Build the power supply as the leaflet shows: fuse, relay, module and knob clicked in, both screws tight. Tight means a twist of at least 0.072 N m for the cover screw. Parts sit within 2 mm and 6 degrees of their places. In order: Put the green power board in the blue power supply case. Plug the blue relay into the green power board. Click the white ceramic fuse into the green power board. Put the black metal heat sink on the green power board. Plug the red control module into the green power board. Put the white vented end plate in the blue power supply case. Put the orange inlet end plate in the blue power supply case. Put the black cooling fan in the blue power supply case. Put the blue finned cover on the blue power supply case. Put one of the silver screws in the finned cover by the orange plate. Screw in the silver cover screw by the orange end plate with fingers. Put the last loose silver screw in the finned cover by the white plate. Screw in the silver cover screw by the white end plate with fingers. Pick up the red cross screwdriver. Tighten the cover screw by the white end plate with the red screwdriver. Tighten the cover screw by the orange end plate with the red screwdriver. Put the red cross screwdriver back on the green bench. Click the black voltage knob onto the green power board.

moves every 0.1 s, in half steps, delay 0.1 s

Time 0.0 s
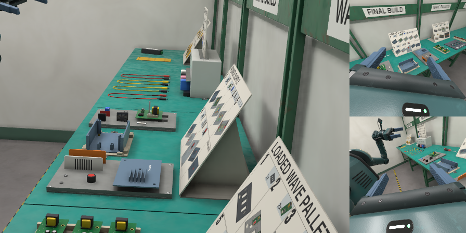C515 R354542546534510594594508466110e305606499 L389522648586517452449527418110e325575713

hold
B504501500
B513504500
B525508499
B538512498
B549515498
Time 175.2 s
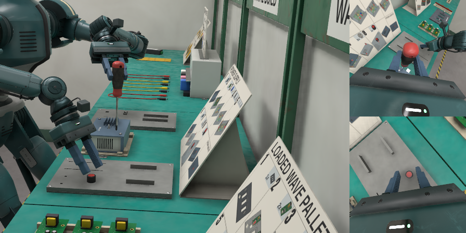C515 R456610529552581474455500411041e358543527 L465566590535555424409501459032e466557701

hold
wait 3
L508500503
L517500506
L515500505
hold
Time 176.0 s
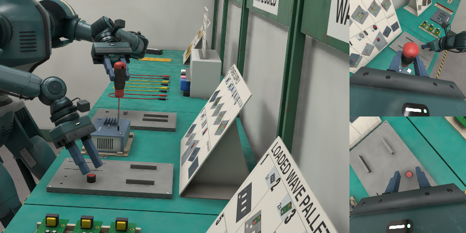C515 R456610529552581474455500411041e358543527 L467566591535555424409501459032e467557702

L500502500
L500504500
L500506500
L500506500
L500508500
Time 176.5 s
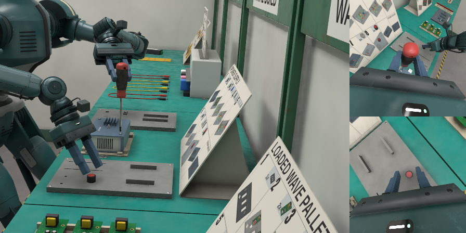C515 R456610529552581474455500411041e358543527 L468567591535555424409501459032e466558703

L499508501
L499510501
L500512500
L500512500
hold
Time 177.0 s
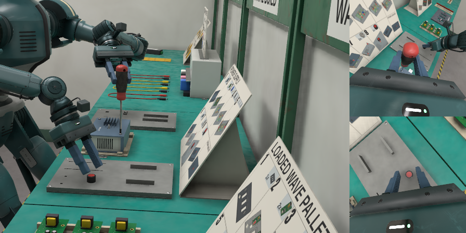C515 R456610530552581474455500411041e358543527 L468568592535554424409501459032e466559703

hold
hold
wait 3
L500512500501508501500
L499514499501518501500
L499514499503534503500
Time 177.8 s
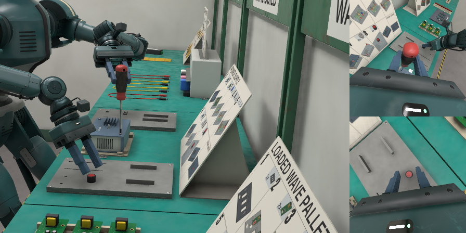C515 R456610530552581474455500411041e358543527 L467568592531554421407502464032e466559705

L499516499503544503500
L499516499503550503500
L499516499504552502500
L499516499504552502500
L500514500504550502500
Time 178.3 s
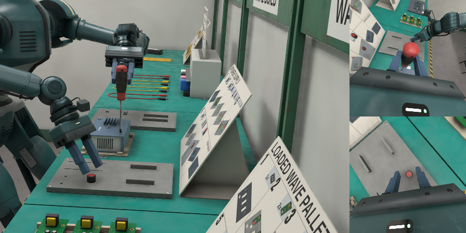C515 R456610530552581474455500411041e358543527 L467569591498554416400501503032e467557710

L497514500503552500500
L497514500504552499500
L497514500503554497500
L499514501501554499500
L499512501501554499500
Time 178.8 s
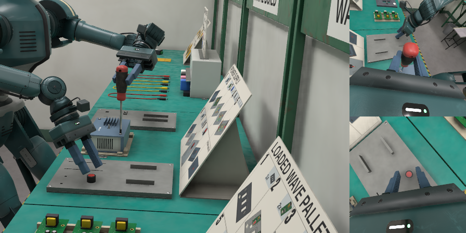C515 R456610530552581474455500411041e358543527 L466569591461554426411500546032e466559703

L499512501501554499500
L496512501503550497500
L496512501500546497500
L497512503500536497500
L499512501501524499500
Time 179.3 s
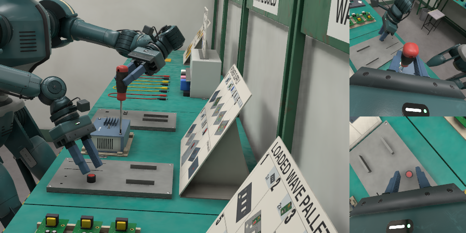C515 R456610530552581474455500411041e358543527 L466568592433554449439500580032e462552682

hold
L499512501501504499500
L500512500501490499500
L499510499501480499500
L500510500501482499500
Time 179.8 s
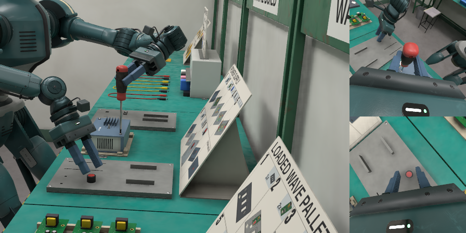C515 R456610530552581474455500411041e358543527 L466568592435554447437500578032e462553684

hold
hold
hold
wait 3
L500490500
L498470504503496500500
